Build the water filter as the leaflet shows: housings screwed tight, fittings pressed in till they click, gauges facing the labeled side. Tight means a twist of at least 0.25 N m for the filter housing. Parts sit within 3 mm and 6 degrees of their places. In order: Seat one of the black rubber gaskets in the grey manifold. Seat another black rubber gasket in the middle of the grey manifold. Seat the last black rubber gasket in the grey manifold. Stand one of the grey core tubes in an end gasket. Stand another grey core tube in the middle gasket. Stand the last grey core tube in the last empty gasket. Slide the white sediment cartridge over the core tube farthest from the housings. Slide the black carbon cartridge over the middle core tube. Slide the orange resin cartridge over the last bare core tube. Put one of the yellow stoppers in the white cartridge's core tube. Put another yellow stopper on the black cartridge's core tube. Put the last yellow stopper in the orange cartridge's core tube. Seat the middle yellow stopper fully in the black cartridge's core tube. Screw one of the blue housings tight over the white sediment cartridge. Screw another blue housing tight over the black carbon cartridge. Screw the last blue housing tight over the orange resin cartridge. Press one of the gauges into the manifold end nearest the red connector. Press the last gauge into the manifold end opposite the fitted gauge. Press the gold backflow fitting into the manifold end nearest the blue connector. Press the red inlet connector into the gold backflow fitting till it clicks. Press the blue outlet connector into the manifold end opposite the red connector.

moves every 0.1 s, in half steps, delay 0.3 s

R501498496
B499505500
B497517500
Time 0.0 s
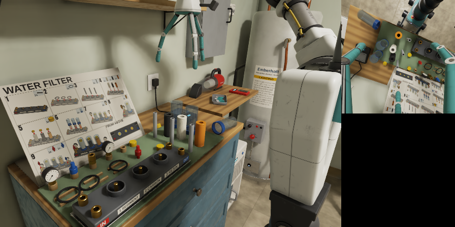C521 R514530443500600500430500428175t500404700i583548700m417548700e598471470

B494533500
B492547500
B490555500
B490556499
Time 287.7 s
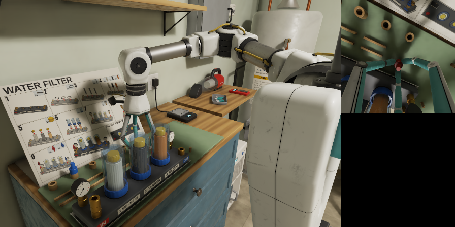C521 R477601411500600500566500575016t500487699i513508699m487508699e553514455

R498418489e507460493
R497392483e505444487
R496378469
R493376454
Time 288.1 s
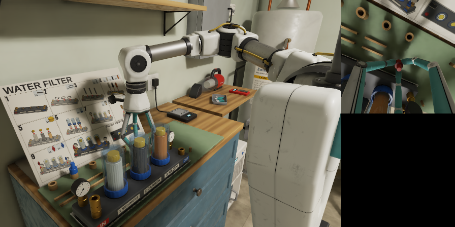C521 R477599411500600500566501575015t500488698i513508699m488508699e553513455

R489390431
R486404412
R484420393
R482428382
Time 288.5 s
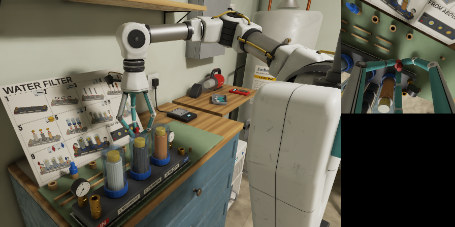C521 R476581408499600500566501575015t500488698i513508699m488508699e553503452

R481438376
R480448370e437458433
R480460368e435462426
R479470366e433466422
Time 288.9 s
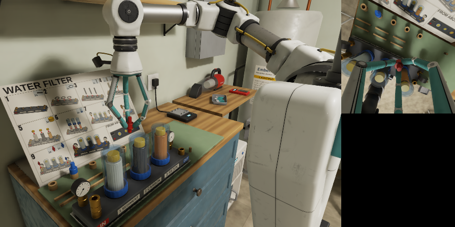C521 R474567393499600500566500575015t500488698i513508699m488508699e545495445

R479482364
R479494366i464480480m536478480
R482514381
R485536399
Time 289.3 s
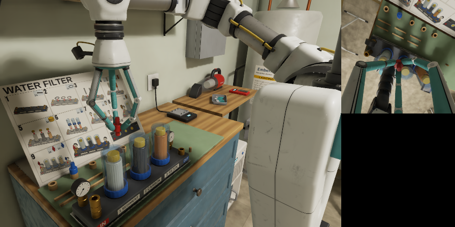C521 R470560373500600500566500575015t500488698i513508699m488508699e535488433

R487564418
R490584433
R493584450500500500500
R497570463
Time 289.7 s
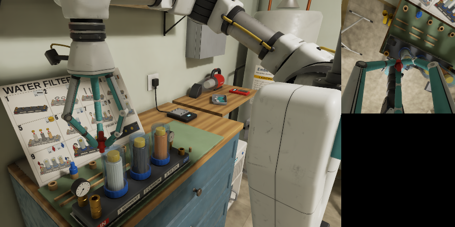C521 R467561353500600500566500575015t500488698i512508698m487508699e524487421

R498542477
R500522488
hold
hold
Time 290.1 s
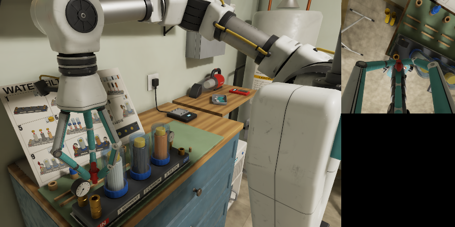C521 R465574344500600500566500575015t500488698i512508698m487508699e517492416

hold
hold
R498500498501500496500
R493502497504500489500
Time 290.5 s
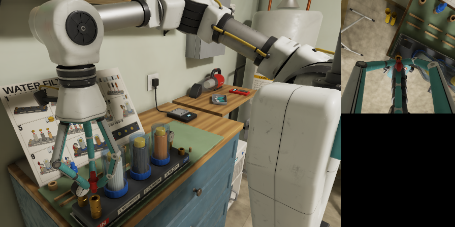C521 R465577343500600500566500575015t500488698i512508698m487508699e516493415

R491506496505500485500
R493510497
R496514497
R500514498t500525490i464480481m537479480
R502514498
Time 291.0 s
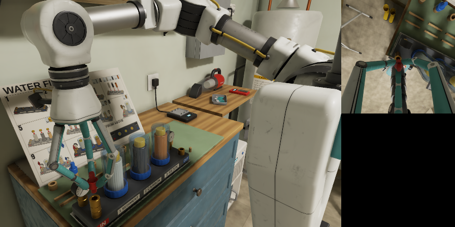C521 R465577343506600502566495575015t500488698i512508698m487508699e514494413

R502514498
R500514498
R500514498
R501514496
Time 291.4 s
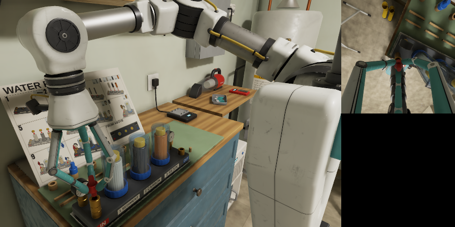C521 R464580343507600502566494575015t500488698i512508699m487508699e513496412

R501514496
R500516498
R500516498
R502518498
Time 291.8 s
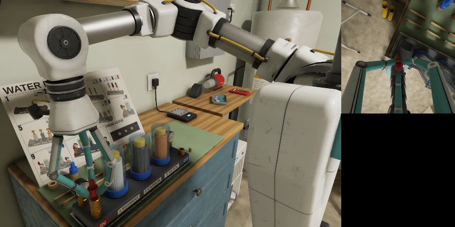C521 R464582343507600502566494575015t500488698i512508699m487508699e512497412

R502518498
R502522500e498504500
R500524500e496508499
R500526500
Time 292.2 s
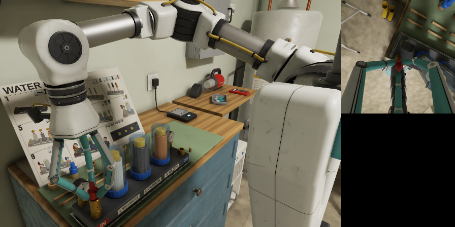C521 R464584343507600502566494575015t500488698i512508698m487508699e512498412

R500524498
R500528498t500526489i465479482m535478482
R498500498
hold
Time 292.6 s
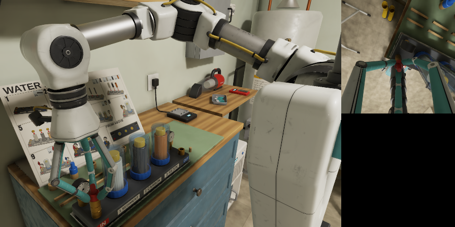C521 R465585343507600502566494575015t500488698i512508698m487509698e512498412

hold
R500502498
hold
hold
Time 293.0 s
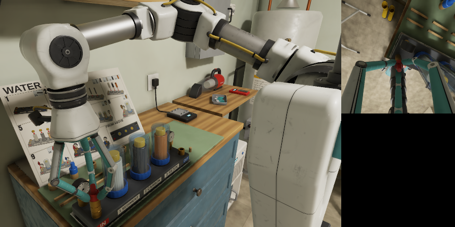C521 R464585343507600502566494575015t500489697i512508698m487509699e512498412

R500498498
R500494498
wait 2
Rt500520492i473484487m528484487
Rt500507498i491494497m510494497
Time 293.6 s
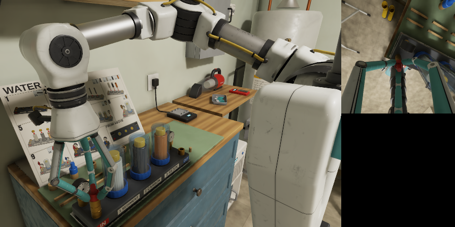C521 R464585343507600502566494575015t500488697i512508698m487508699e512498412

Rt500499500i501500500m499500500
Rt500499500i501501500m499500500
Rt500499500i501501500m499501500
Rt500498499i501501499m499501499
Rt500494500i505502500m496502499
Rt500487501i510505500m490505500
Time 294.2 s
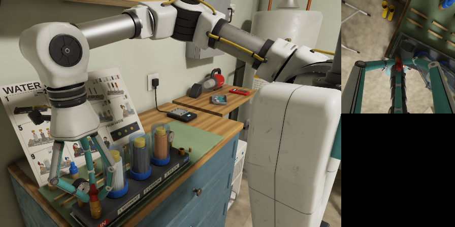C521 R464584343507600502566494575020t500486698i514510699m485510700e512498412

Rt500487502i510505501
hold
Ri503501500
Rt500499500
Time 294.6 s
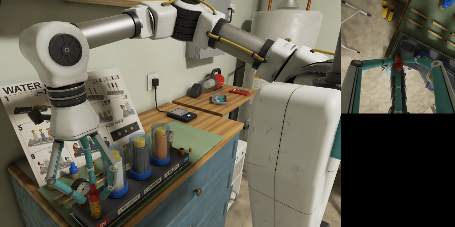C521 R464584343507600502566494575037t500476698i521513699m478513699e512498412

Rt500499500i501500500m499500500
R502498498
R502496498
R500492498
R500486498
R498468502500502500500
R495448507500504500500
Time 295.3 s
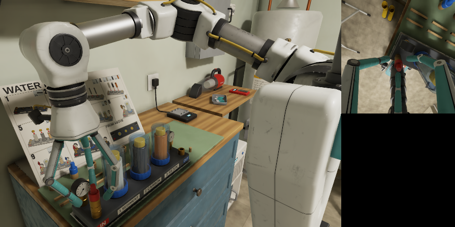C521 R465584343507600502566494575048t500470699i526515699m474515700e512498412

R481432525500508500500
R467428543500514502500
R448436568501520504500
R434452587501526504500
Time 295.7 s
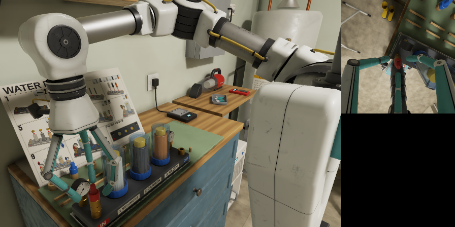C521 R464580344507600502567494574048t500470699i526515699m474515700e513496412

R429484596501530506500
R428518600501532506500
R428552598501530506500
R429572596501530506500e494546523
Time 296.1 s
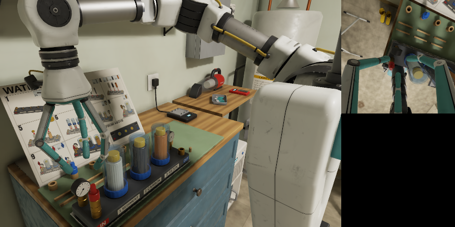C521 R457570353506600501573495568048t500470699i526515699m474515700e516493415

R429582592499528506500e490552520
R434580589501528506500
R445568575501524504500
R459552557501518504500
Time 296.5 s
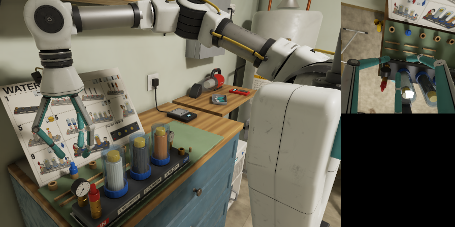C521 R445575369503600500584497554048t500470699i526515699m474515700e516498419

R473532534
R487516516502506502500
hold
hold
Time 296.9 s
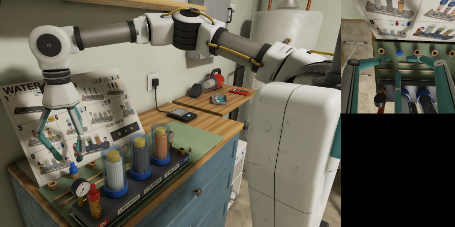C521 R436587382501600500591499542048t500470699i526515699m474515700e515505421

R501498496500500500500
hold
R501506496t500505500i496497500m504498500
R501520494
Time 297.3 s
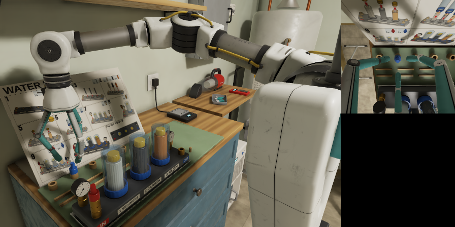C521 R434589385500600500592500540048t500470699i526515699m474515700e515507422

R501536494t500505500i496498500m504498500
R501548494t500505500i496498500m504497500
R501548496t500505500i496498500m504497500
R500542498t500505500i496498500m504498500
R500530498t500505500i496498500m504498500
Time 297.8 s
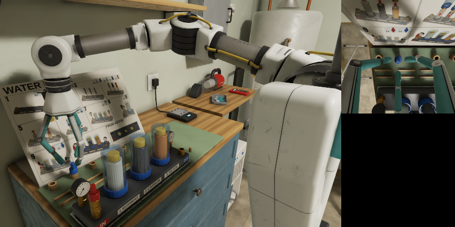C521 R434593384500600500592500540038t500475699i522513699m478513699e514508422

R501518496t500505500i496498500m504498500
Rt500505500i496498500m504498500
Rt500505500i496498500m504498500
Rt500499500i500499500m504498500
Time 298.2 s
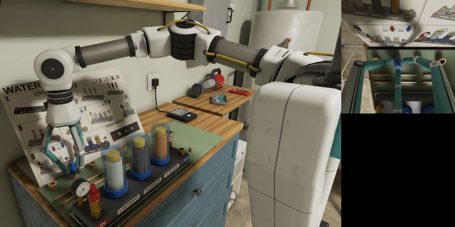C521 R434600384500600500592500540025t500482699i517510699m483510699e513512422

Rm504497500
Rt500506498i493496498m506497498
Rt500518494i480489492m518489492
Rt500524491i472484487m526485487
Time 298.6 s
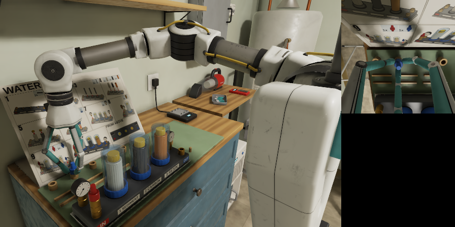C521 R434600384500600500592500540020t500484700i516509700m487508700e513512422

R500498498t500522492
R500486498
R502464498t500520493
R512442502500502500500i473484488
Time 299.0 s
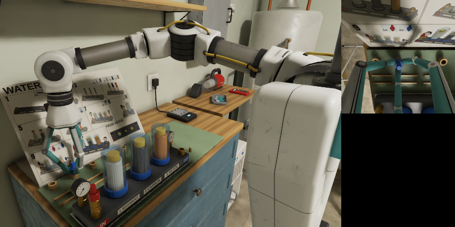C521 R434600384500600500592500540016t500487699i514509699m489507699e513512422

R531428506500504500500
R556424515500510500500
R583422522500514500500
R602422530500516500500
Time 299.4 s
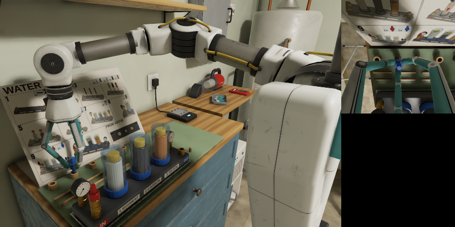C521 R435595384500600500592500539016t500487699i514509699m489507699e514510423

R614422532500518500500e592440564
R616424532500518498500t500523491i469481485m529484485e597440559
R616424530500518498500t500526490i466479483m533482483
R616424530500518498500t500529488i462478480m536480480
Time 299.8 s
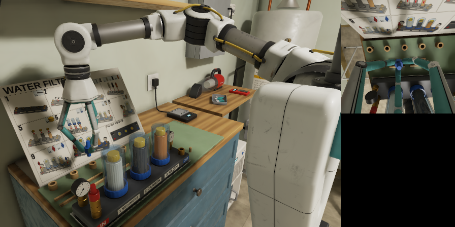C521 R448583388499600500594501533016t500487699i514509699m489507699e524501430

R616424530498518498500
R616424530498518498500t500528488
R616426530498518498500
R620436531500520498500
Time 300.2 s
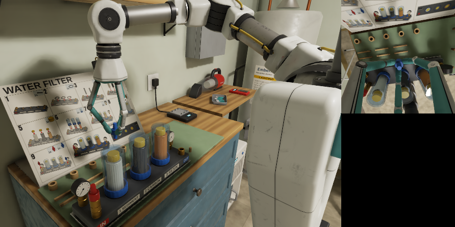C521 R466571394499600500597501523015t500487698i514509699m489507699e540492440

R624454534500520498500e623482536
R622478533501520496500
R614500530501518496500
R601530525500516498500t500524490i466479482m532482483
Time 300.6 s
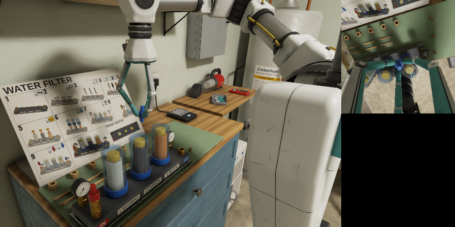C521 R485560399499600500599501513015t500488698i514509699m489507699e558486447

R587564523500514498500t500519494i472483487m526486488
R570592517500512498500
R553612512500508498500e541550528
R535608507500506498500
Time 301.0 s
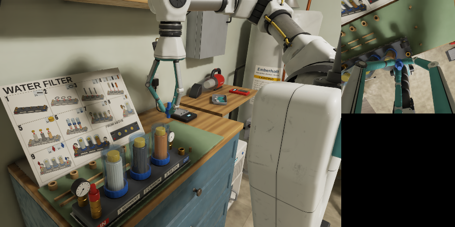C521 R503561404499600500600501503015t500487698i514509699m489507699e577486452

R522592502
R513564498t500521492i470483486m527485487
Rt500519493i472484487m526486488
hold
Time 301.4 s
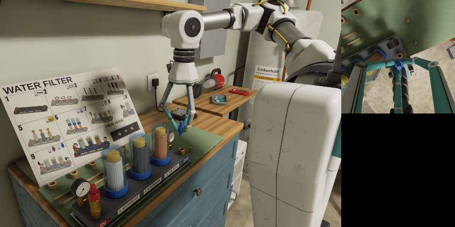C521 R512578407500600500600500498016t500487699i514509699m489507699e584494456

hold
hold
hold
R496502497501500496500
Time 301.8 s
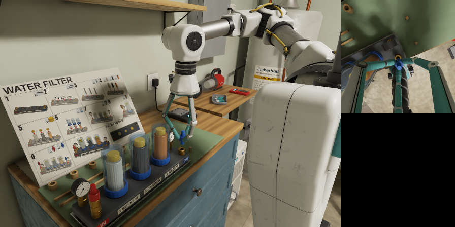C521 R513584407500600500600500497016t500487699i514509699m489507699e584497458

R495504495502500492500
R493508495
R495512495
R498512498
R500514498
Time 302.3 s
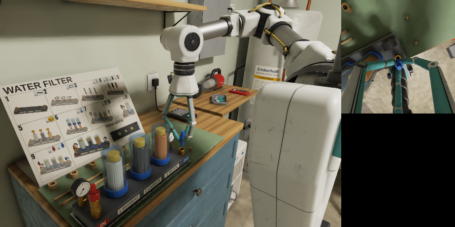C521 R513585407503600500600497497016t500487699i514509699m489507699e582497458

R500514498
R501514496
R501512496
R501512496
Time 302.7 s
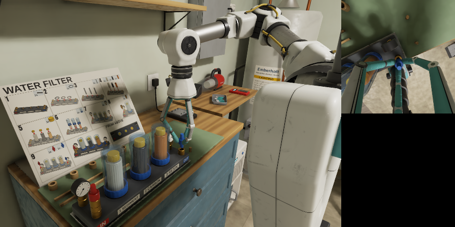C521 R513587407504600500600496497016t500487699i514509699m489507699e580498458

R498514498
R500514498i471484487m526487488
R500516498t500521492i469483485m528486487
R500518498t500524491i466481483m531484485
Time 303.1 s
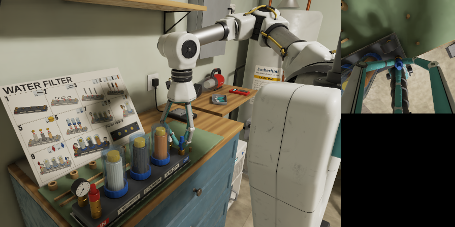C521 R513589407504600500600496497016t500487699i514509699m489507699e580499458

R501518496t500526489i462479480m534482482
R501520496t500527489i461478479m536481481
R500522498i462478480
R500524498
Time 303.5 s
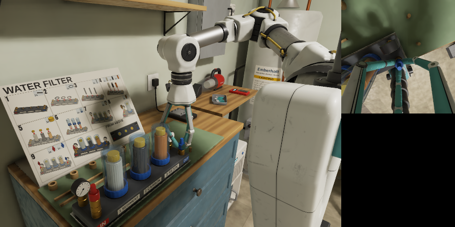C521 R512591407504600500600496497015t500488698i514509699m489507699e579500458

R500524498
R502526498t500528488i463477481m534478481e500508502
R500498498e506502501
hold
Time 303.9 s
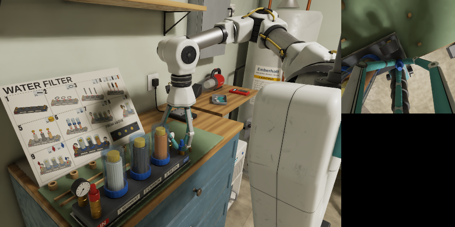C521 R512592407504600501600497497015t500488698i514510699m490508699e578500459

hold
hold
hold
hold
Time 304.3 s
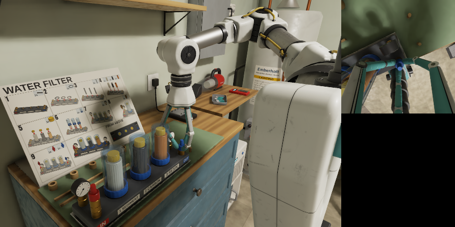C521 R512592407504600501600496497015t500488698i514509699m489507698e578500458

R503496496
R503494496
hold
R501494496t500521492i471483487m526484487
Rt500523491i470482486m528484486
Rt500526490i466480484m531482484
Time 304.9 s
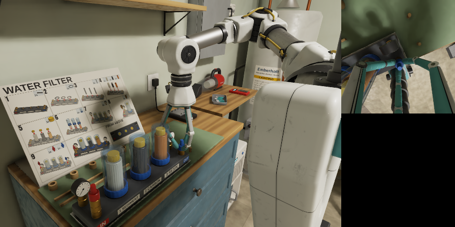C521 R512592407504600500600496497015t500488698i514509699m489507698e579500458

Rt500529488i463478481m535480481
hold
R501498496
Rm534479481
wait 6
Rt500520492i473484488m525485488
Rt500506498i492495497m507496497
Rt500499500i501500500m499500500
Rt500499500i501501500m499501500
Rt500499500i501501500m499501500
Rt500498500i501501500m498501500
Rt500494500i505503500m494503500
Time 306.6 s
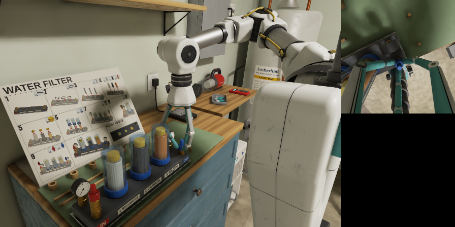C521 R513592407504600500600496497019t500486698i516510699m488508699e579500459

Rt500490501i507504500m491505501
Ri505502500
Rm495502500
Rt500498500
hold
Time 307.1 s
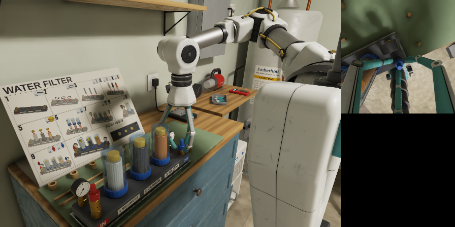C521 R513592407504600500600496497035t500477699i522514700m481512699e579500458

hold
R500494498
R500492498
R500488498
R500484498
R503466496
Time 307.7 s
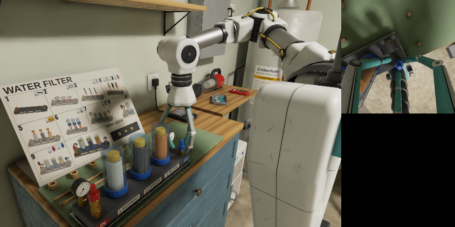C521 R513592407504600500600496497040t500474699i523513700m477513699e579500458

R509442496
R521408496500500502500
R536384495499500504500e569462489
R545370496
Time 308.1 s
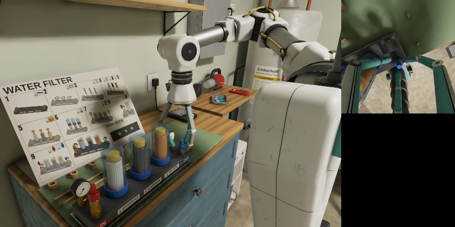C521 R513590407504600500600496497040t500474699i523513700m477513699e579499458

R548372495499500504500
R542392494
R532418494500500502500
R519450496
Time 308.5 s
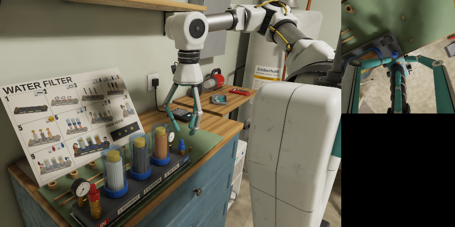C521 R517574407502600500600498497040t500474699i523513700m477513699e588494457

hold
hold
hold
hold
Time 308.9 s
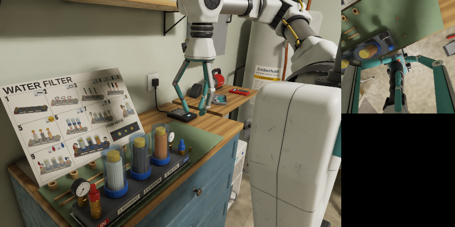C521 R523559406500600500600500497040t500474699i523513700m477513699e596490455

hold
hold
hold
hold
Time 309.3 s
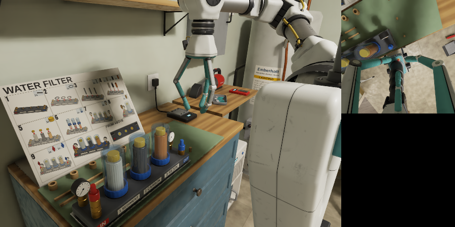C521 R523558406500600500600500497040t500474699i523513700m477513699e596490455

hold
hold
hold
hold
